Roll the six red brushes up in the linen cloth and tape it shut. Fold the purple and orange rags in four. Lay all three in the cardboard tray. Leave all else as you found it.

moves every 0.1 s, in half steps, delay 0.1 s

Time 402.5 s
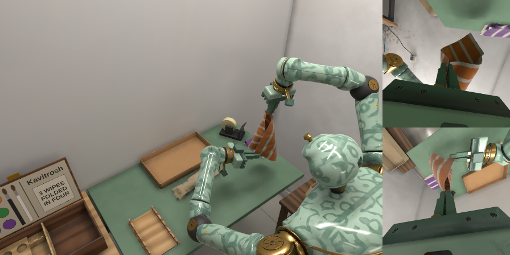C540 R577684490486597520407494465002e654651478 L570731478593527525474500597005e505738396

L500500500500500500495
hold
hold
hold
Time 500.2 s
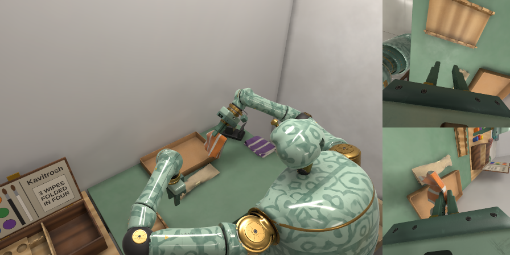C540 R521729507438566458445425463007e621719517 L479740428500600500438500578031e462691357

B523503506
B522503506
B522503506
B521502506
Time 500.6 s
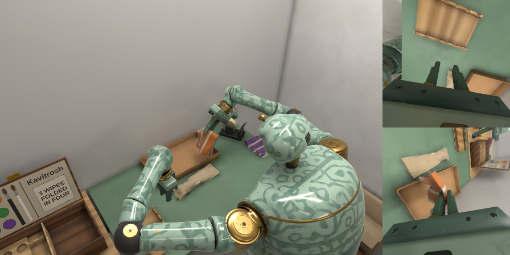C540 R511729513439566457446425462007e611719524 L471740433500600500436500577031e456691361

B520502505
B519502505
B518502505
B516502505
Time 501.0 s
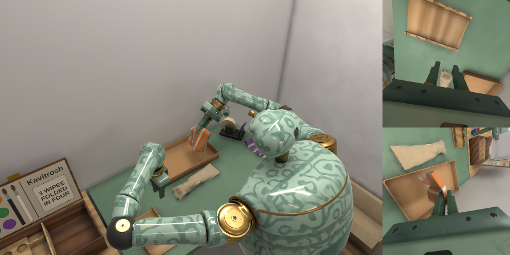C540 R503729517439566456446425461007e603719531 L464740437500600500435500576031e450691365

B514502504
B513502503
B512501503
B509501503
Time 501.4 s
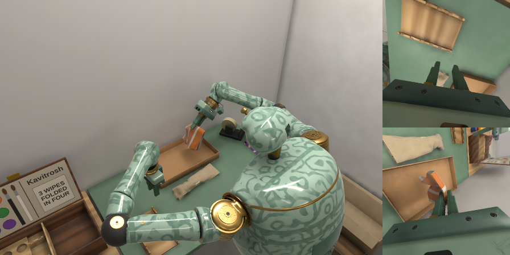C540 R498729520440566456447425461007e597719535 L459740439500600500434500575031e446691368

B507501502
B506501501
hold
B501500500
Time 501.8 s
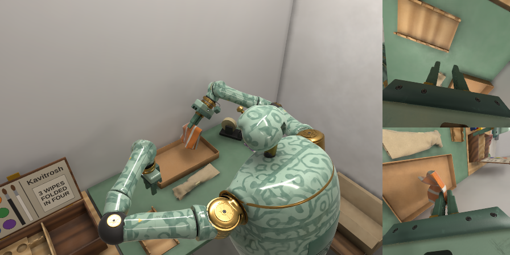C540 R495729522440566455447425461007e595719536 L457740440500600500434500575031e445691369

hold
hold
hold
hold
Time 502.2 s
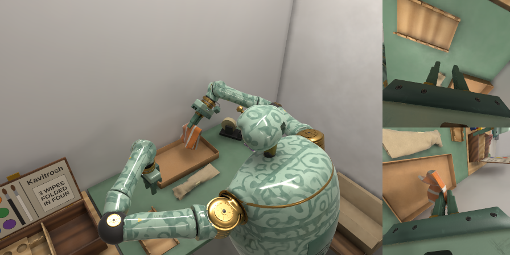C540 R495729522440566455447425461007e595719536 L457740440500600500434500575031e445691369

hold
hold
hold
hold
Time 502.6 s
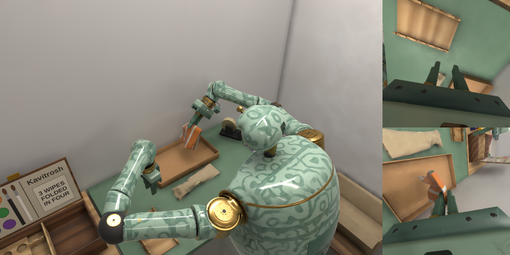C540 R495729522440566455447425461007e595719536 L457740440500600500434500575031e445691369

hold
hold
hold
R492508498505500494500
R485516499510500485500
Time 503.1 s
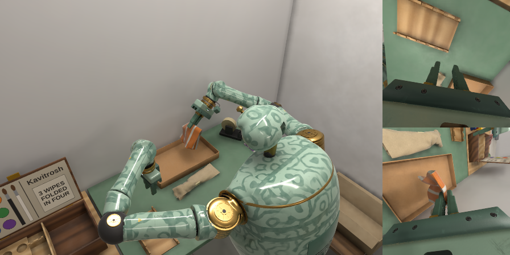C540 R495730522441568456445427459007e594718536 L458740440500600500434500575031e445691369

R480520499512502481500
R480520499514502482500
R480520499514502482500
R480520499514500482500
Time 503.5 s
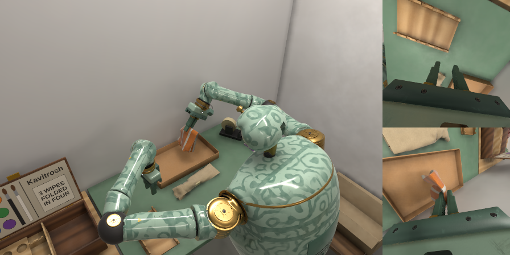C540 R490734522451579464436439454007e586713535 L457740440500600500434500575031e445691369

R481520497514500482500
R483518498514502482500
R482518500514502482500
R480520499514502482500
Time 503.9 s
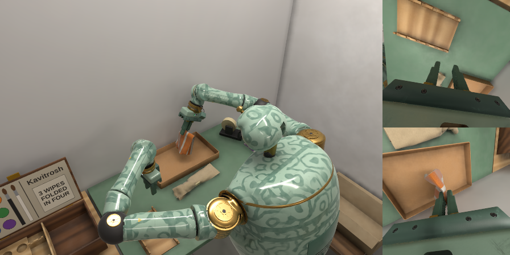C540 R486739521462588472428453448005e577708531 L457740440500600500434500575031e445691369

R480520499513502484500
R483518498513500484500
R489510499
R496502498504500497500
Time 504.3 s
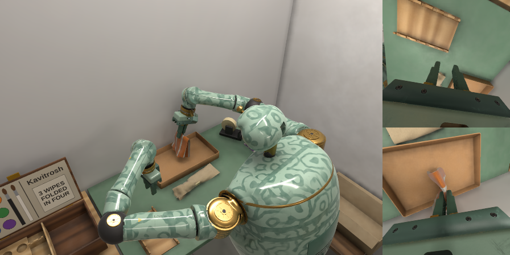C540 R482743521472594480424465445005e569705527 L457740440500600500434500575031e445691369

hold
hold
hold
hold
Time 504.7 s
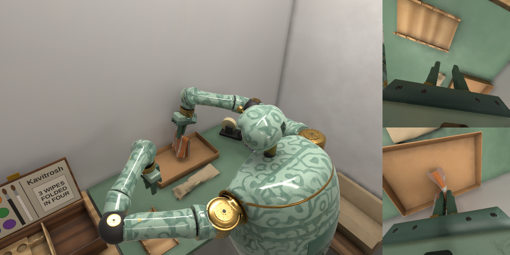C540 R482743521472594480424466445005e568705527 L457740440500600500434500575031e445691369

hold
hold
hold
hold
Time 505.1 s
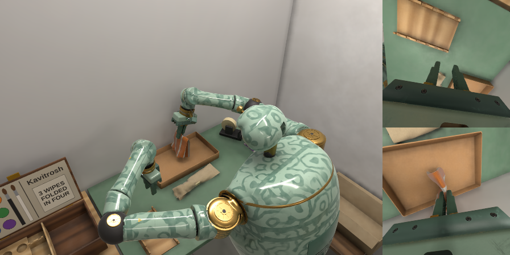C540 R482743521472594480424466445005e569705527 L457740440500600500434500575031e445691369

hold
hold
hold
hold
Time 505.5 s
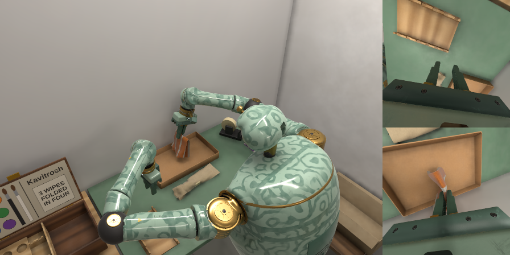C540 R482743521472594480424466445005e569705527 L457740440500600500434500575031e445691369

hold
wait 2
R489498490499500502500
R476498481495500504500
R472498476495500506500
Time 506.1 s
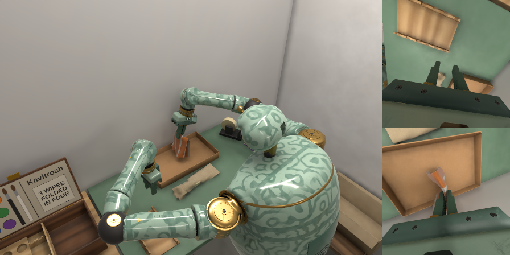C540 R481743520471594479424465445005e567706525 L457740440500600500434500575031e445691369

R472498476496500507500
R473496479496502507500
R474496477496500507500
R474496477496500507500
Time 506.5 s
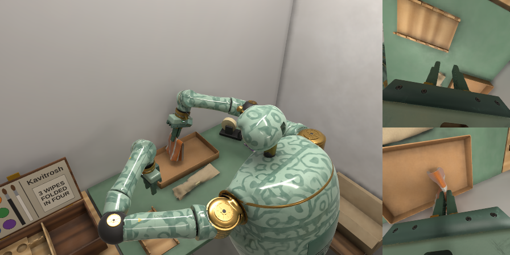C540 R474742515467591476425459447005e563707522 L457740440500600500434500575031e445691369

R472498476495500506500
R474498480496500507500
R482500484496500507500
R497506494495500509500
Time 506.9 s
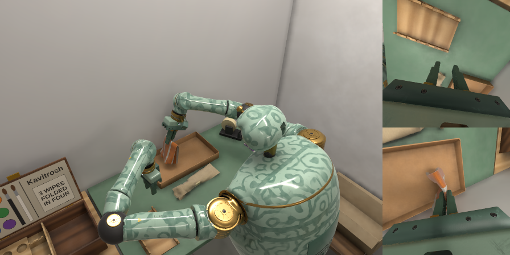C540 R469742510463589473428454448005e560708520 L457740440500600500434500575031e445691369

R511512506494500508500
R519516515494500508500
R522516514493500510500
R522516514495500509500
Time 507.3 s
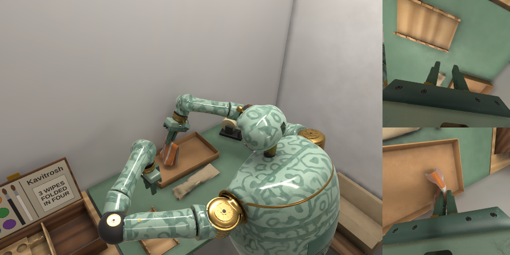C540 R471745512457585469431448451005e566713524 L457740440500600500434500575031e445691369

R524516515496500507500
R524516515495500506500
R523514517495500504500
R523514517495500504500
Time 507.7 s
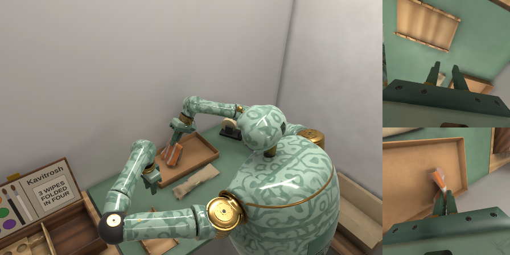C540 R476749515453582466434442453005e573718528 L457740440500600500434500575031e445691369

R524514515495500504500
R524514515497500505500
R523512517497500505500
R524514515
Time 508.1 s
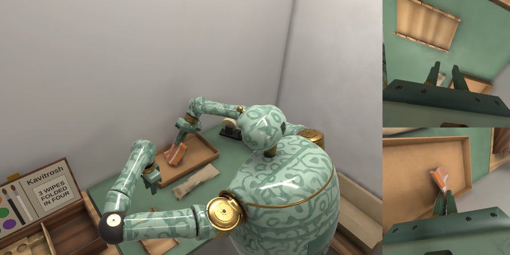C540 R481752519450579465436438454005e579723530 L457740440500600500434500575031e445691369

R524514515496500503500
R522514514
R522514514
R522514514503500499500
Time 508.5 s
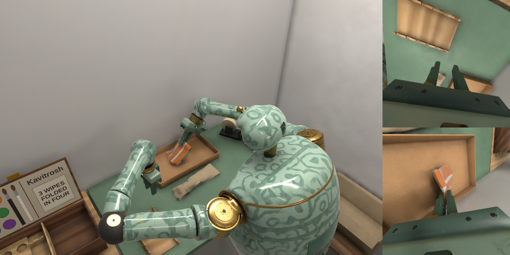C540 R486756522449577463437437456005e585726531 L457740440500600500434500575031e445691369

R520514513504500497500
R520514513503500495500
R520514513503500495500
R520514513
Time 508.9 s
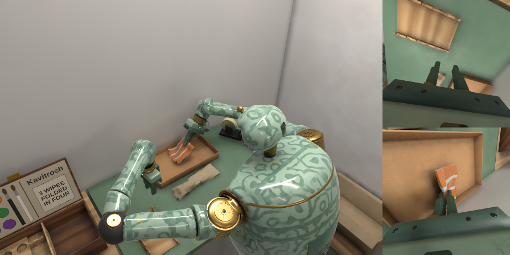C540 R490759525450579465435439454005e588726532 L457740440500600500434500575031e445691369

R522516514502500496500
R521516516503500495500
R519514512505500496500
R517512511505500496500
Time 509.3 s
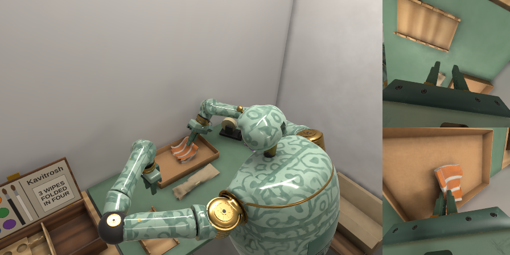C540 R494763528453581466433442453005e591727533 L457740440500600500434500575031e445691369

R515512510503500495500
R515512510504500493500
R514512507505500494500
R514510507505500496500
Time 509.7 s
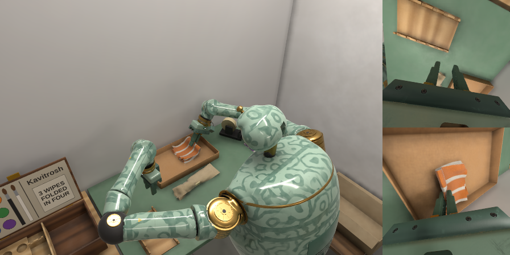C540 R498766531456584469431446451005e592727533 L457740440500600500434500575031e445691369

R514510507503500495500
R513512509504500493500
R511510508
R509506505504500497500
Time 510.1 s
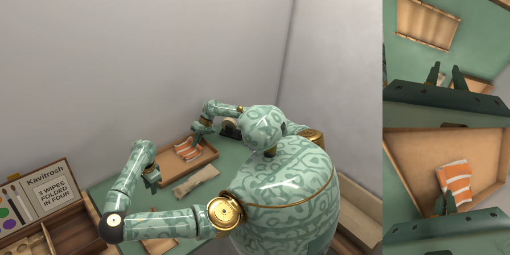C540 R500768533460587471429451450005e593727534 L457740440500600500434500575031e445691369

hold
hold
hold
R498498499500500500503
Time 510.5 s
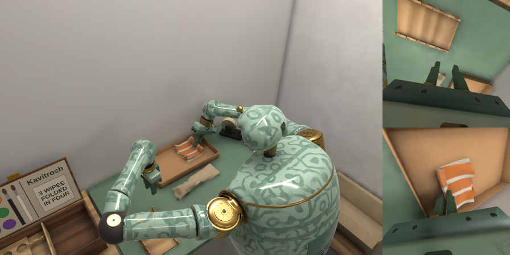C540 R501769533461588472429452449005e593727534 L457740440500600500434500575031e445691369

R496496498500500500506
R497496496
R497498496500500500505
R497498496
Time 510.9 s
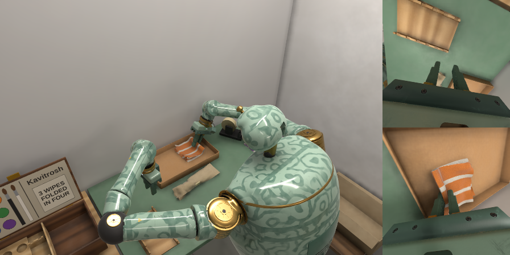C540 R500768533461588472429452449016e592726534 L457740440500600500434500575031e445691369

R499496497
R505494503
R514494507
R518496509
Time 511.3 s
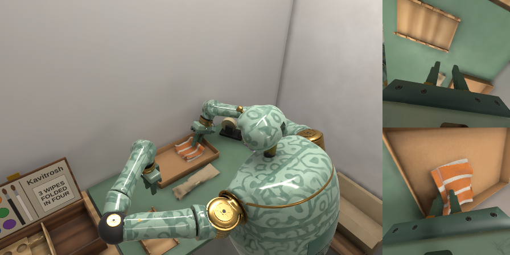C540 R501768533461588472429452449016e593726534 L457740440500600500434500575031e445691369

R517496511
R513488509
R512482506
R511476506
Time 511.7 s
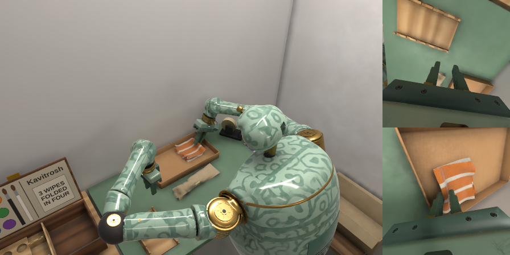C540 R504766535461588472429452449016e596725535 L457740440500600500434500575031e445691369

R509470505
R509468505
R507472504
R504482502
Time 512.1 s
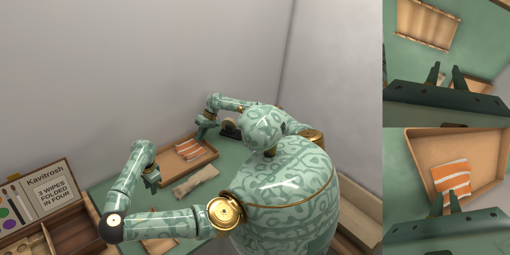C540 R506759537460588472429452449016e597722536 L457740440500600500434500575031e445691369

hold
hold
hold
R517478489498500504505
R533456479495500506510
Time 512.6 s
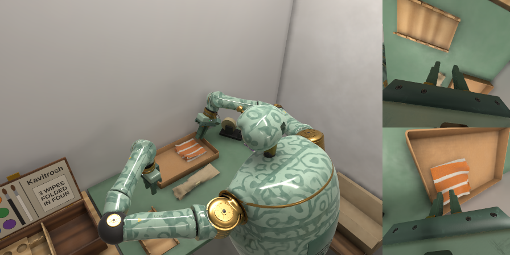C540 R506758536460587472429451449016e599721537 L457740440500600500434500575031e445691369

R540448476495500506500
R540450476495498506505
R544454476495498506500
R551460477495500506504
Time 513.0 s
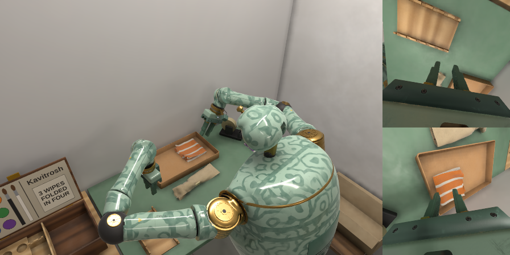C540 R515748532456584469431446451031e610718538 L457740440500600500434500575031e445691369

R568470474495500506500
R584482474495500506504
R594490475495500506500
R596494476495500506504
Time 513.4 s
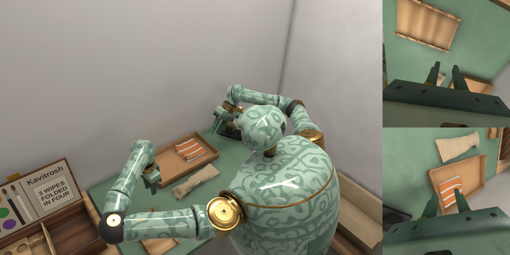C540 R530742527452581467434441453039e629716537 L457740440500600500434500575031e445691369

R596496476495500504500
R595496478495500504504
R591500489495502506500
R591508503495502506504
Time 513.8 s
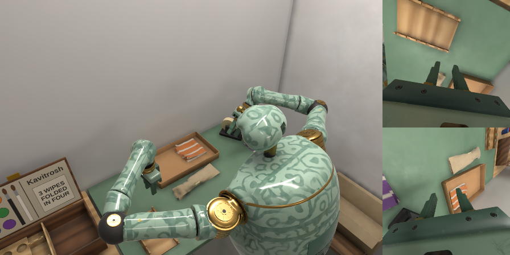C540 R551741522448578465436437456047e652711528 L457740440500600500434500575031e445691369

R589516519495500504500
R586520534495500504505
R582524543
R581526547496500503504
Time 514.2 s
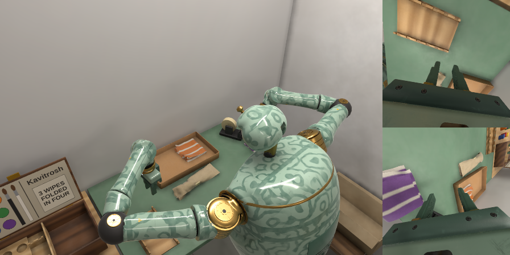C540 R570745528444574463438433458056e667702517 L457740440500600500434500575031e445691369

R581526547495500504500
R581528547498502504504
R576530544498502504500
R566534539498500504500
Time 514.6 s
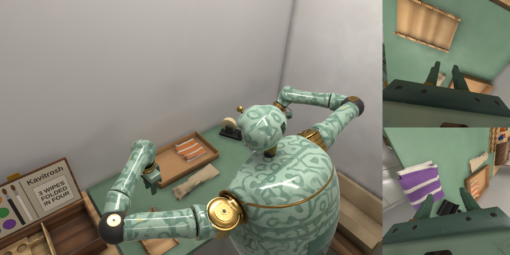C540 R587751538442572462440430460064e672696511 L457740440500600500434500575031e445691369

R549542528497500505500e504514497
R529546518497500505504e504532500
R516542513498500504500e499534506
R511538508496500503500e495528506
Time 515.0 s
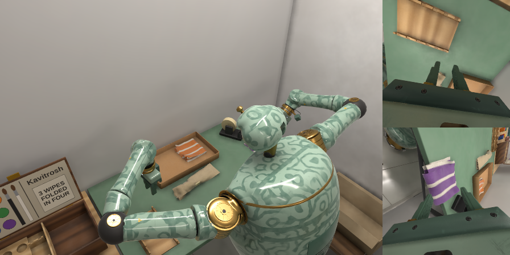C540 R596760544439568460444427462068e672701512 L457740440500600500434500575031e445691369

R511538506496500503500e495526504
R508532506498500504500e495520504
R509528505e496520503
R509526505498500504503e499522502
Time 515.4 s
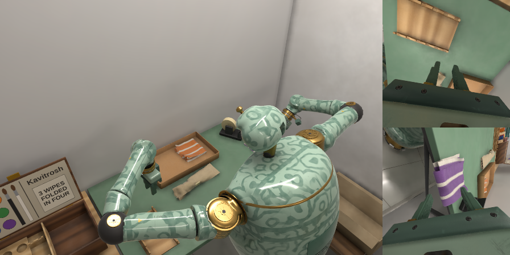C540 R599768545437566458445425464068e671706513 L457740440500600500434500575031e445691369

R505524503e496528498
R503518504e496524500
Re500512500
R501500498
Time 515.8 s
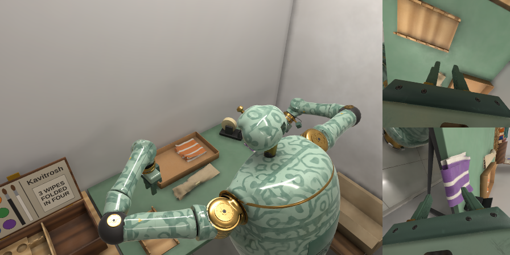C540 R600772546436564458447423464071e671709513 L457740440500600500434500575031e445691369

hold
hold
hold
R488502494
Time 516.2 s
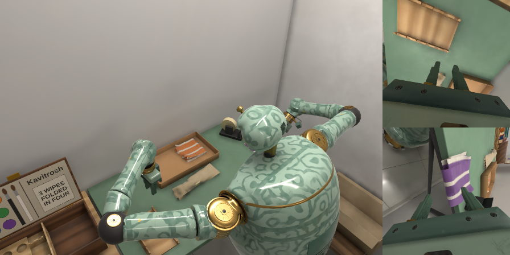C540 R600772546436565458446424464071e671710513 L457740440500600500434500575031e445691369

R478504486
R474504484
R475502483e496490507
R475500483e499488506
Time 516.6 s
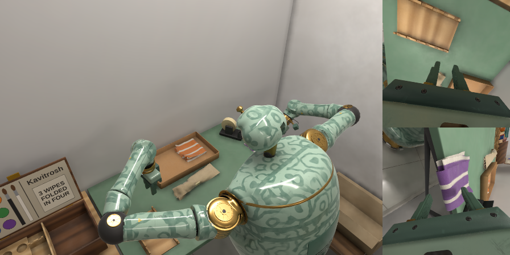C540 R594773543437565458446424464071e670708514 L457740440500600500434500575031e445691369

R474500480e497492505
R473500482e498496504
R475496483499502502487e498498504
R486496488e501498503
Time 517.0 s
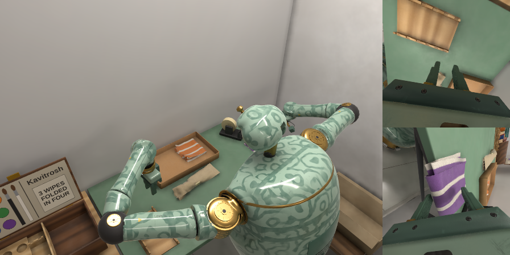C540 R589773539436564458446423465066e669707515 L457740440500600500434500575031e445691369

R497496496500500500473e500498500
R505496503e501500498
R509490505500500500480e505500498
R511492506e504498497
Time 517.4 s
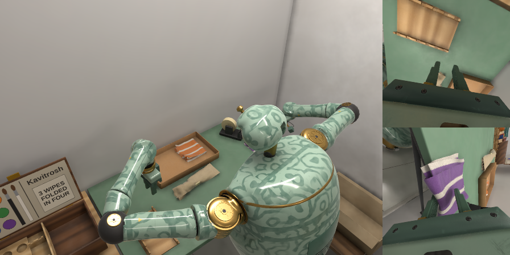C540 R590773539437565458446424464020e670707514 L458740441500600500434500575031e445691369

R506488501499500502494
R505494503
R504496502499500502496
hold
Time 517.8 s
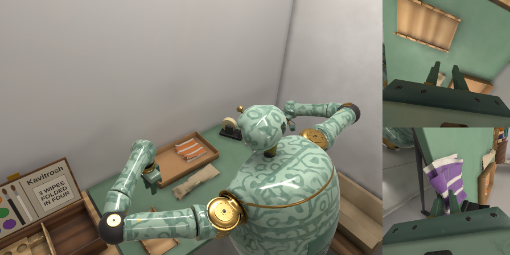C540 R590771540436564458446423465011e670706514 L457740440500600500434500575031e445691369

R503498499500500500497
R502498501
R502498501
R502498501
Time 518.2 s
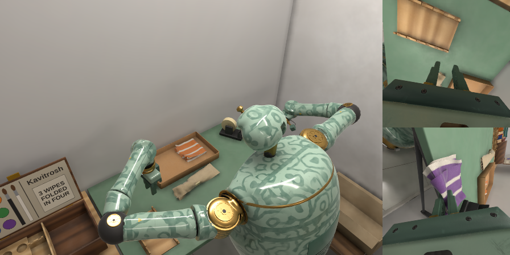C540 R591771540436564458446423465008e670707514 L457740440500600500434500575031e445691369

hold
hold
R501498498500500500497
hold
hold
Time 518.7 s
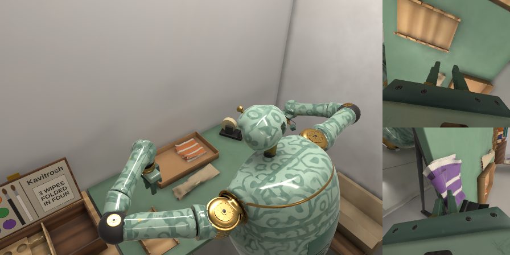C540 R591771540436564458446423465007e671707514 L457740440500600500434500575031e445691369

R502500501
hold
hold
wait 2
R497486496501500498500
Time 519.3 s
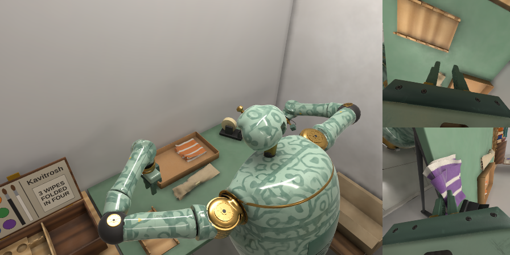C540 R591771540436564458446423465007e670707514 L457740440500600500434500575031e445691369

R495474493502500496500
R493470492505500496500
R493470492
R491470491502500496500
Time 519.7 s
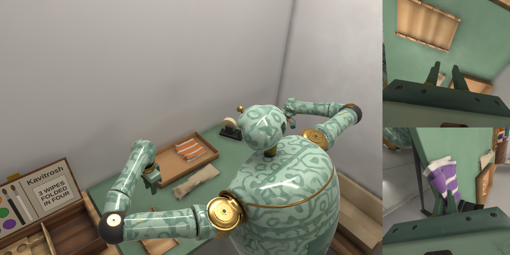C540 R590766539438567459444425463007e672707512 L457740440500600500434500575031e445691369

R489468490503498495500
R487464486504498493500
R484460483504500493500
R481458481505500494500
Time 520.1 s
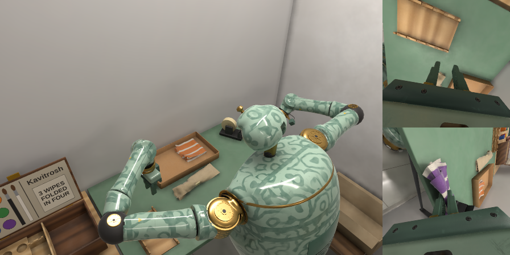C540 R587758537441570461441429462007e673706511 L457740440500600500434500575031e445691369

R481460481505500494500
R482460479504500493500
R482460479504498493500
R479460480504498493500
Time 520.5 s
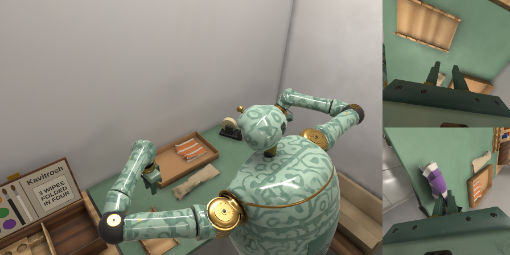C540 R583750533444575464438434459007e673705511 L457740440500600500434500575031e445691369

R475462478504500493500
R471464478504500493500
R464466474504500493500
R453470469504500493500
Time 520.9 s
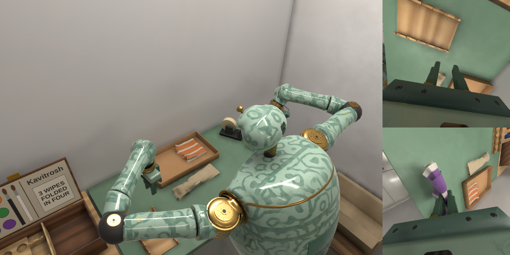C540 R577742528449579466434439457007e669703515 L458740440500600500434500575031e445691369

R443476466504500493500
R439478466505500496500
R439478466505498496500
R438478463503498495500e442466542
